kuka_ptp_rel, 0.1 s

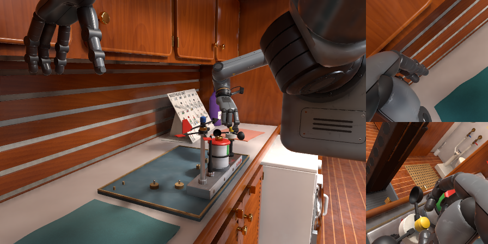R joints 73 100 -85 112 140 -81 -108, 393 -342 157, -2 5 -100, -55 83 5, 15, tips 17 24 107, 26 69 109, 6 44 74, -13 40 67. L joints 61 138 -39 141 114 -54 35, 429 335 397, 0 0 -100, -100 0 0, 96, tips 17 13 122, 29 -106 123, 6 -107 125, -18 -107 121. Torso joints 763. Base. Camera 48 630 390, 49 -85 -20, -87 -50 -1

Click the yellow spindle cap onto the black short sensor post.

R: PTP_REL {A1 1.05, A2 0.79, A3 1.41, A4 -0.42, A5 0.99, A6 -2.33, A7 0.99}
R: GRIP(28.5)
R: SET_thumb({thumb_x 0.0, thumb_y -5.8, thumb_z 2.0})
R: SET_index({index_x 1.0, index_y 5.0, index_z 1.0})
L: PTP_REL {A1 -0.09, A2 -0.12, A3 0.05, A4 -0.06, A5 -0.09, A6 -0.03, A7 0.07}
